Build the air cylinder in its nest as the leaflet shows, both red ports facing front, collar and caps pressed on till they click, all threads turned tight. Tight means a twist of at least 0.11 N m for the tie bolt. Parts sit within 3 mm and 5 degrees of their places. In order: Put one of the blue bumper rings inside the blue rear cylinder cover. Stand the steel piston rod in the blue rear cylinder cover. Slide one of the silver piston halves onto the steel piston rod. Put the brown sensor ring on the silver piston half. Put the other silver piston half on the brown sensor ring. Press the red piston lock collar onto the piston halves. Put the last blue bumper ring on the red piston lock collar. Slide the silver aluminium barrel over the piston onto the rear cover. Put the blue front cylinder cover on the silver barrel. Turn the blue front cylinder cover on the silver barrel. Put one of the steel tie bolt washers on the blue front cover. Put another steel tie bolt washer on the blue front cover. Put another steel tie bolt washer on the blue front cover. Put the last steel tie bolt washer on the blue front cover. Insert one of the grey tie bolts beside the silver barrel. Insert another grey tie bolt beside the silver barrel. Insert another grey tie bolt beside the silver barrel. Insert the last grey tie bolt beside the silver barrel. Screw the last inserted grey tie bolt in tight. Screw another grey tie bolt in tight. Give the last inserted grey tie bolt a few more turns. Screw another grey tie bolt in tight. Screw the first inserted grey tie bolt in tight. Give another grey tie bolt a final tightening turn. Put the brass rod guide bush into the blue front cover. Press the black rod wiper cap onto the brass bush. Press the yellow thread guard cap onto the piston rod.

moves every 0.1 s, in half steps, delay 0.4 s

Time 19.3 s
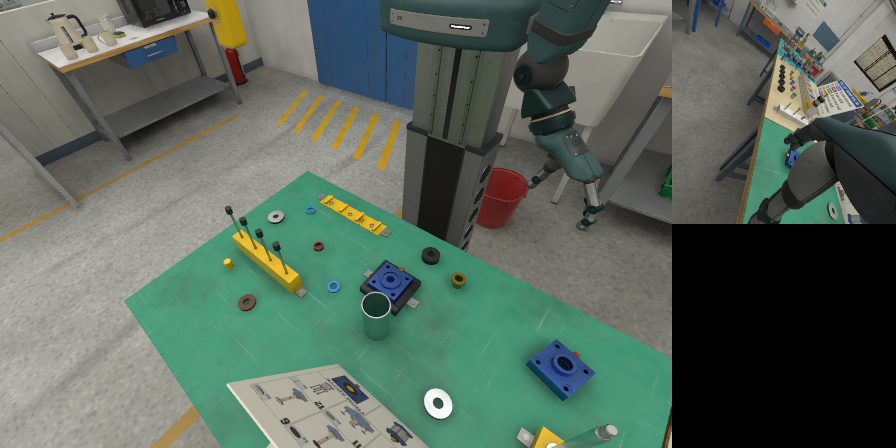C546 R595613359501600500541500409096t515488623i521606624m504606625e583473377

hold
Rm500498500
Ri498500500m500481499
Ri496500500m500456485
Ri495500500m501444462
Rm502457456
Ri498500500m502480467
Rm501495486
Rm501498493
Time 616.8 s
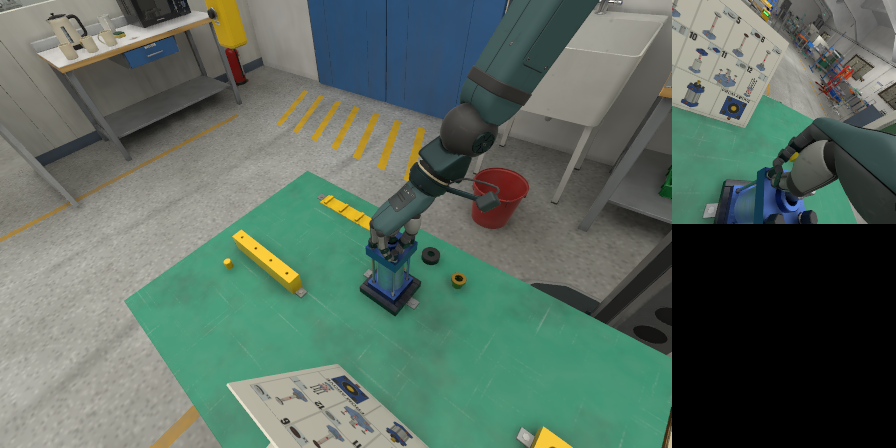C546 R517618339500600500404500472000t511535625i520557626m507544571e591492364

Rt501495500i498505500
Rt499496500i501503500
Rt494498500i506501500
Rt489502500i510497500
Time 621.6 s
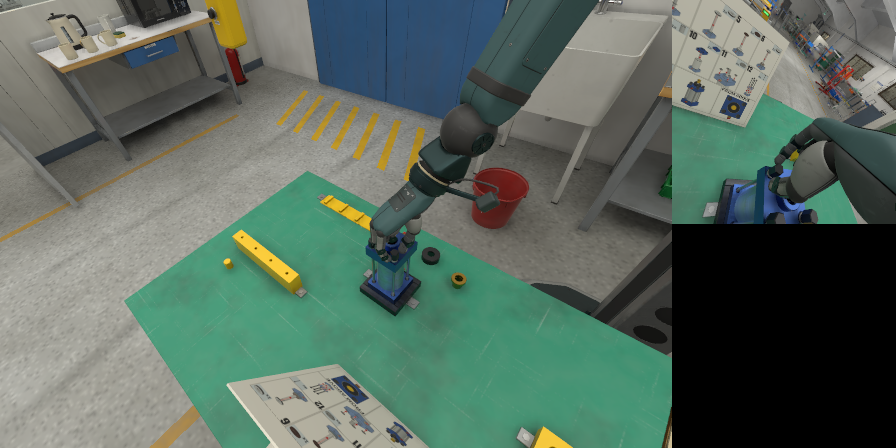C546 R517618339500600500404500472008t509530624i522562626m507544571e591493364

Rt512509498i495489496
Rt513509497i496489495
Rt512510496i495488494
Rt512512496
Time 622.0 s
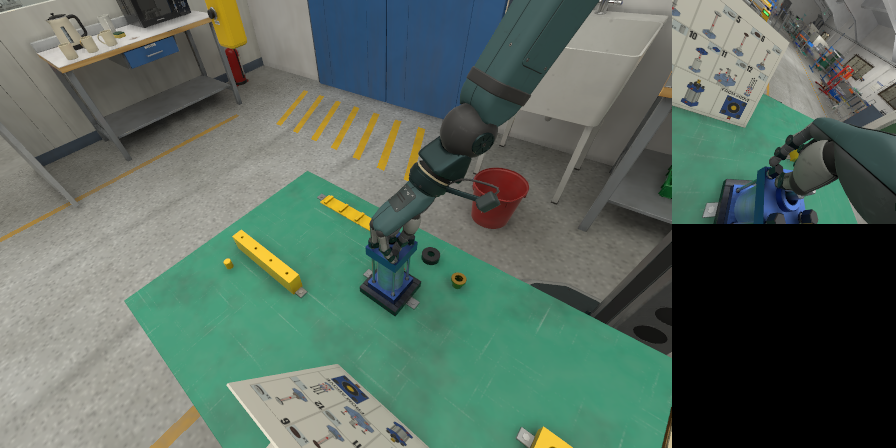C546 R517618339500600500404500472000t506538624i526554626m507544571e591493364

Rt511514495
Rt510515494i497485493
Rt509516493
hold
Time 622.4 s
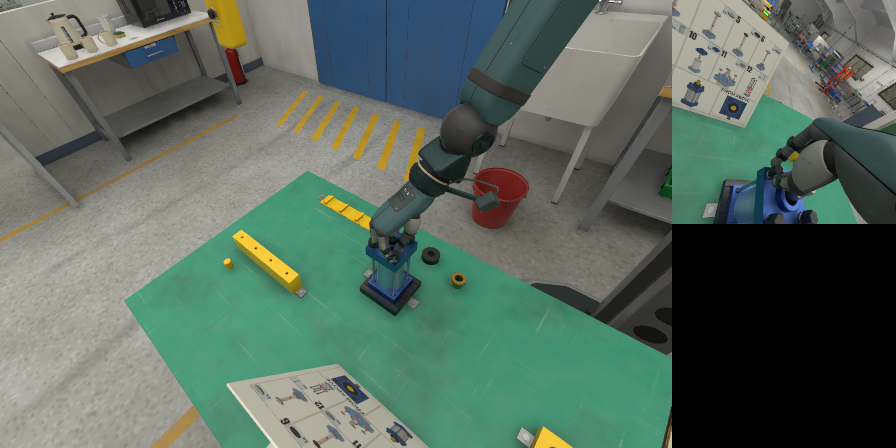C546 R517618339500600500404500472000t509536624i523555626m507544571e591493364

Ri501484494
Rt501498500i499503500
Rt500495500i499505500
Rt499495500i501505500
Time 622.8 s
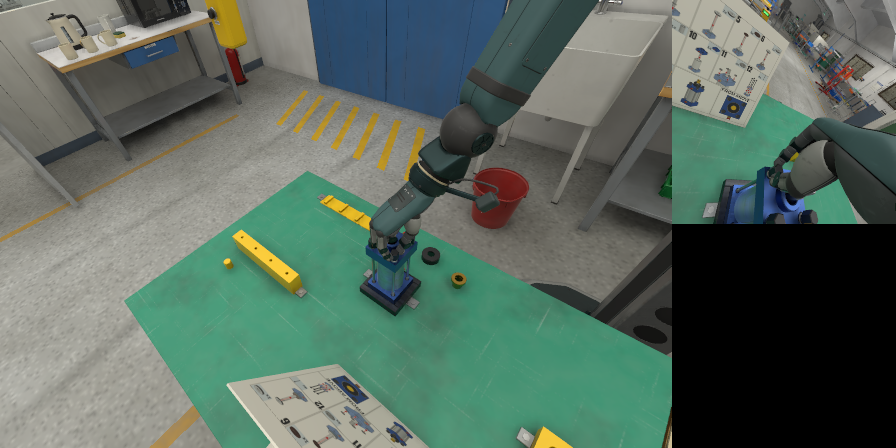C546 R517618339500600500404500472001t514534624i517557626m507544571e591493364

Rt495497500i505502500
Rt490502500i510499500
Rt488505500i511495500
Rt491507500i507494500
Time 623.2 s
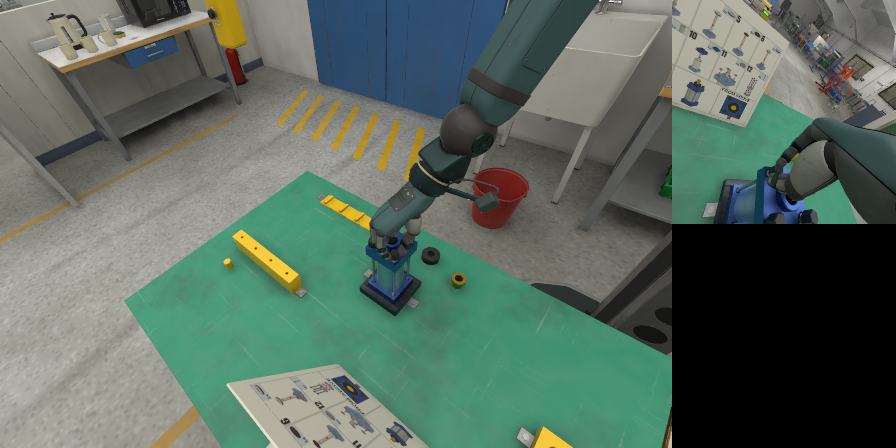C546 R517618339500600500404500472005t516532624i515560626m507544571e591493364

Rt500509499i501491498
Rt508513498i495486496
Rt512516497i493484495
Rt513509499i495489497
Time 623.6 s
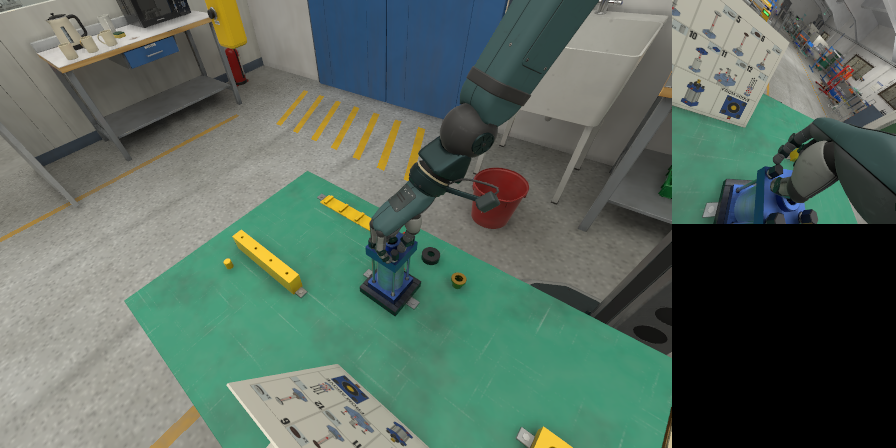C546 R517618339500600500404500472007t509530624i523561626m507544571e591493364

Rt512509498
Rt512510497i496489495
Rt512512496i496488494
Rt512513495i496487493
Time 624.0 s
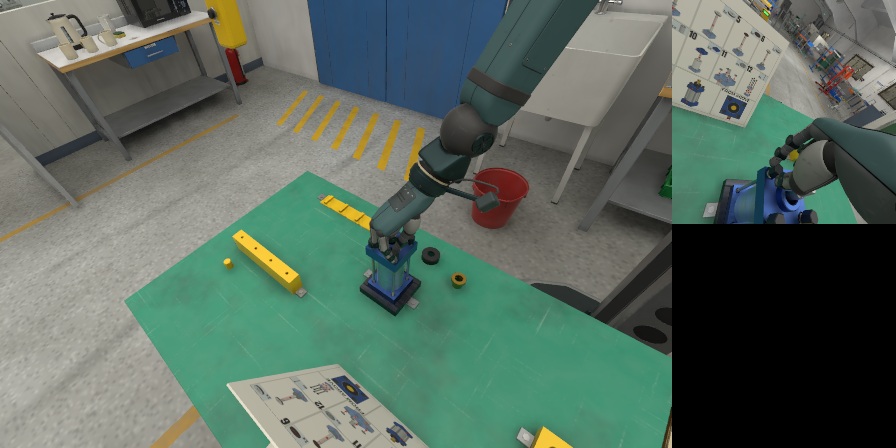C546 R517618339500600500404500472000t506539624i525553625m507544571e591493364

Rt511514494i496486493
Rt511515494
Rt510516494i498484494
hold
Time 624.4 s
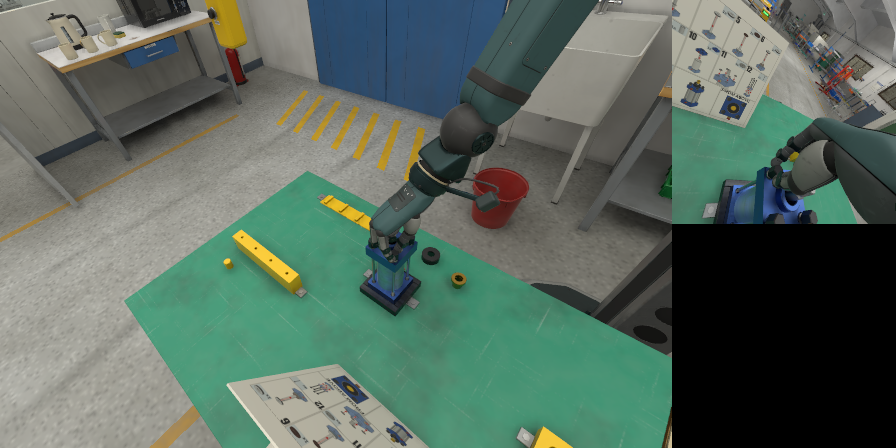C546 R517618339500600500404500472000t509536625i523555626m507544571e591493364

Rt502499499i500501500
Rt501496500i500504500
Rt500495500i500505500
Rt496497500i503503500
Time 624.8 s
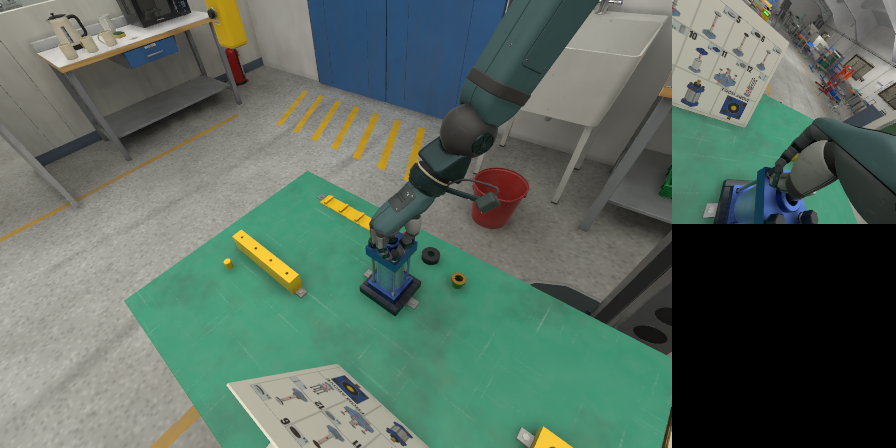C546 R517618339500600500404500472002t514534624i516557626m507544571e591493364

Rt491500500i508500500
Rt488504500i511496500
Rt489506500i510494500
Rt496508499i503492499
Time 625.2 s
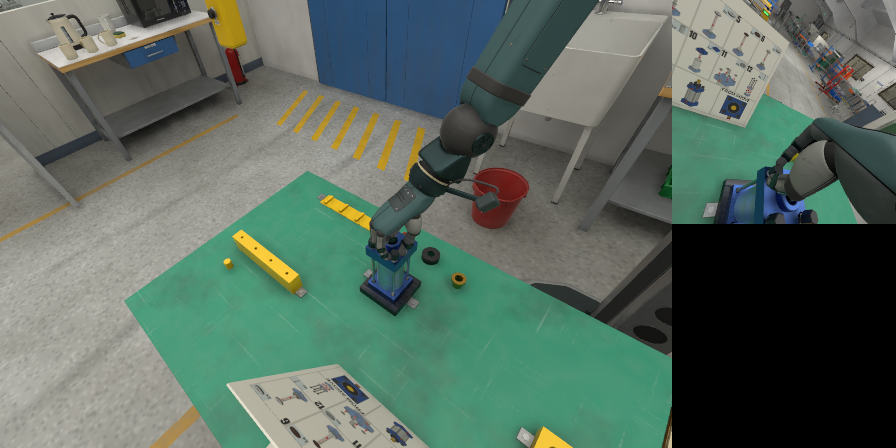C546 R517618339500600500404500472006t516531624i516561626m507544571e591493364

Rt505512499i496488497
Rt511515497i493484495
Rt514509498i495489496
hold
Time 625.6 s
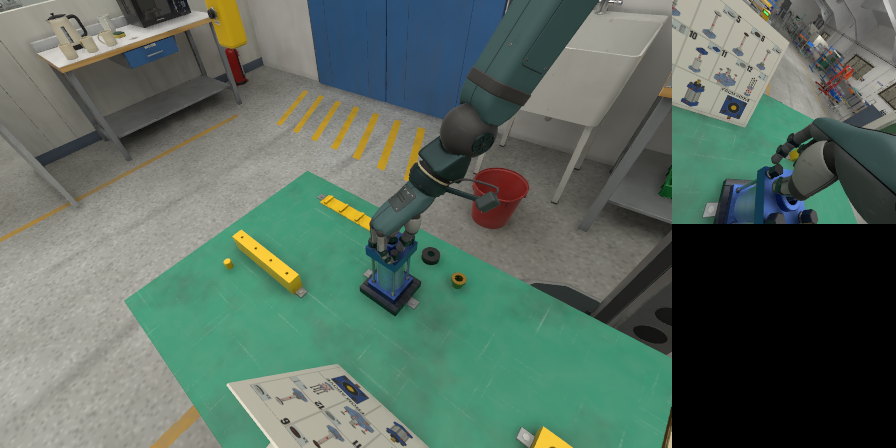C546 R517618339500600500404500472004t505533624i527559626m507544571e591493364

Rt512509497i495489495
Rt511511496i495488494
Rt511513496
Rt511514495
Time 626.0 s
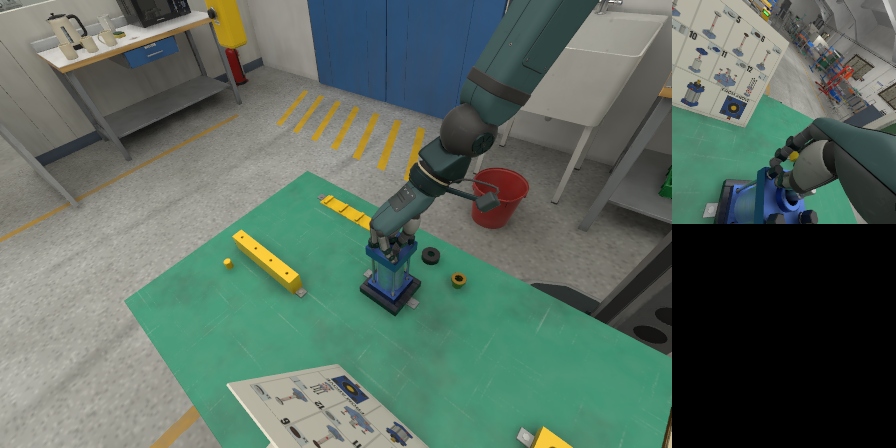C546 R517618339500600500404500472000t507539624i525553626m507544571e591493364

Rt511515494i498485494
Rt510516494
hold
Rt504499500i497501500
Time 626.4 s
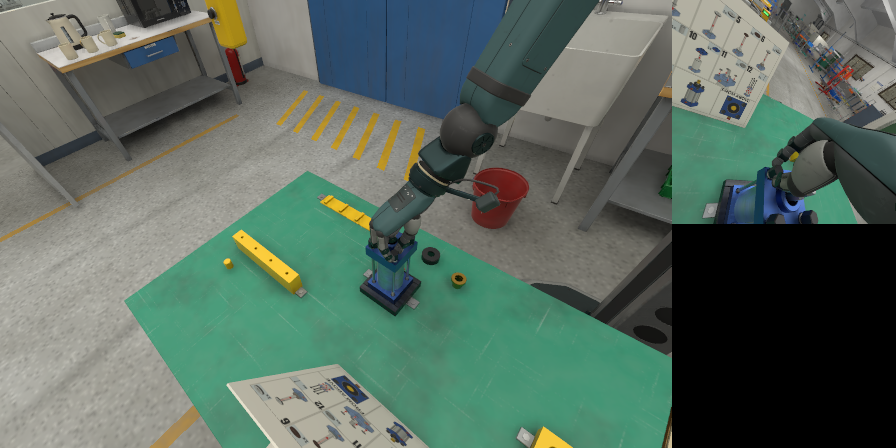C546 R517618339500600500404500472000t509536624i521556626m507544571e591493364

Rt503497500i498503500
Rt502495499i498505499
Rt499496499i501503499
Rt494498500i506501500
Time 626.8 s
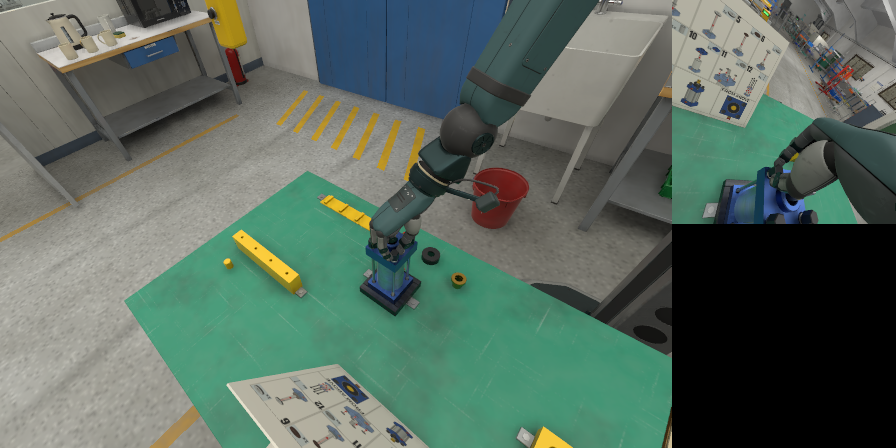C546 R517618339500600500404500472001t513534624i518557626m507544571e591493364

Rt489502500i510498500
Rt488506500i511495500
Rt493508500i506494500
Rt502510499i500490498
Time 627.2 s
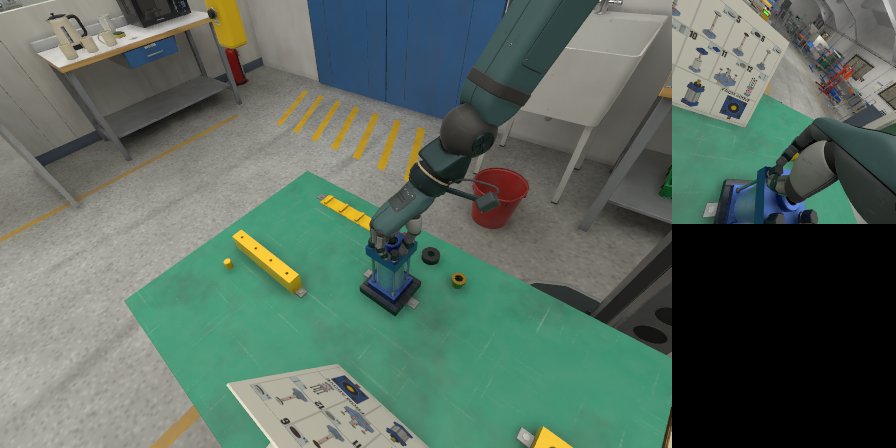C546 R517618339500600500404500472007t516531624i516561626m507544571e591493364

Rt509514498i494486496
Rt512515497i493484494
Rt513509499i495489496
Rt513509498i496489496
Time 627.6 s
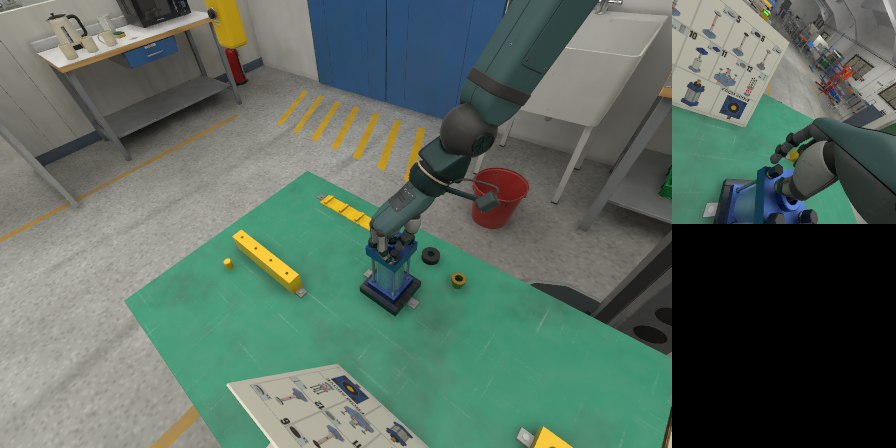C546 R517618339500600500404500472003t504534624i528558626m507544571e591493364

Rt512510497i496489495
Rt512512495i496487494
Ri496486493
Rt510515494i496485493
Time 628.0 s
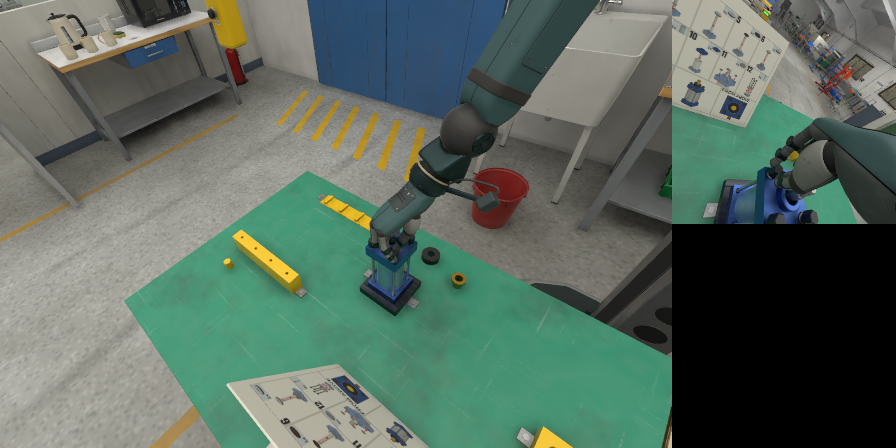C546 R517618339500600500404500472000t507538624i524554626m507544571e591493364

Rt510516494
hold
Ri501484494
Rt502498499i499502500
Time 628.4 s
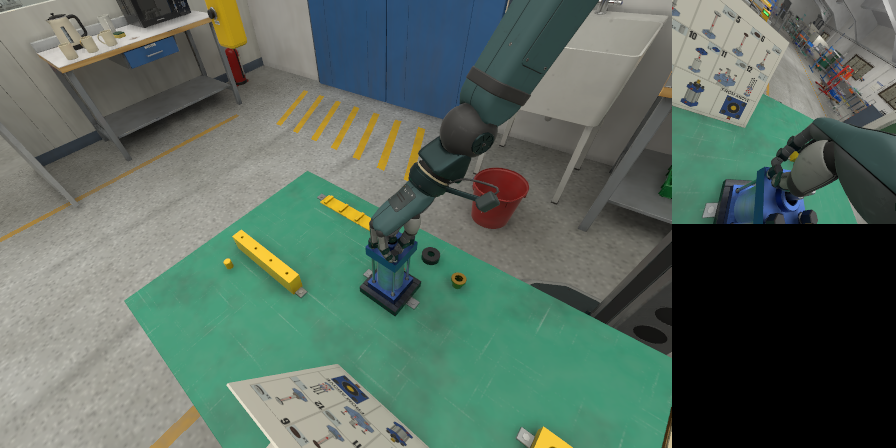C546 R517618339500600500404500472000t510536624i522555626m507544571e591493364

Rt501495499i499505500
Rt500495500i500505500
Rt496497500i504503500
Rt491501500i509499500
